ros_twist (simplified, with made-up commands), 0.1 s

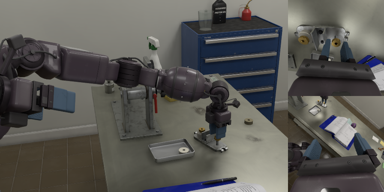R 497 -40 499, 21 85 -48, 92 -1 38, 94. L 504 734 67, 0 0 -100, 87 -50 0, 31. Camera 1025 -474 800, -53 75 -40, 82 56 -4

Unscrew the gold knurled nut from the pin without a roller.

right_twist: {linear: {x: 0.000, y: 0.000, z: 0.000}, angular: {x: 0.00, y: 0.00, z: 0.00}}
right_gripper: {position: 0.094}
left_twist: {linear: {x: -0.002, y: -0.007, z: -0.051}, angular: {x: 0.00, y: 0.00, z: 0.00}}
left_gripper: {position: 0.031}
